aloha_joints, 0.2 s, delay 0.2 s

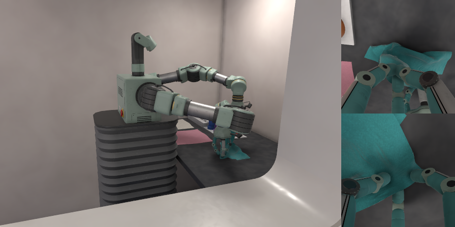R joints 78 43 -90 119 -136 106 36, 420 -181 895, 0 0 -100, -99 -12 0, 26, tips 0 -22 147, 26 14 146, -10 6 147. L joints 106 -12 -117 55 -86 90 -22, 550 -110 1004, 0 0 -100, 57 -82 1, 0, tips 0 2 146, 6 -5 148, -9 -6 142. Torso joints 389. Base. Camera -227 -1183 1396, 33 91 -24, 94 -34 1
[1.848, -0.210, -2.040, 0.959, -1.499, 1.566, -0.389, 0.00, 0.000, 0.002, 0.146, 0.006, -0.005, 0.148, -0.009, -0.006, 0.142, 1.359, 0.742, -1.567, 2.079, -2.369, 1.851, 0.630, 0.18, 0.000, -0.022, 0.147, 0.026, 0.014, 0.146, -0.010, 0.006, 0.147, 0.389, 0.000, 0.000, 0.000]

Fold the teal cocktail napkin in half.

[1.847, -0.210, -2.040, 0.958, -1.499, 1.567, -0.389, 0.14, 0.000, -0.019, 0.132, -0.024, 0.014, 0.123, 0.007, 0.004, 0.131, 1.353, 0.744, -1.568, 2.075, -2.367, 1.846, 0.627, 0.15, 0.000, -0.021, 0.146, 0.026, 0.014, 0.147, -0.003, 0.002, 0.146, 0.389, 0.000, 0.000, 0.000]
